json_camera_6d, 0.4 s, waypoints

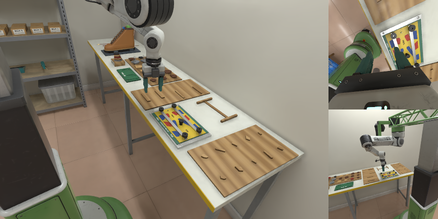R -54 -100 893, -5 82 57, 96 -12 26, 60. Base. Camera 1450, 5 -82 -57
{"arm": {"position": [-0.054, -0.100, 0.893], "rotation": [-0.284, -0.555, 0.782, 0.957, -0.123, 0.261], "gripper": 0.060}, "base": [0.000, 0.000, 0.000]}

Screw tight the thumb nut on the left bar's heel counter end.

{"done": true}
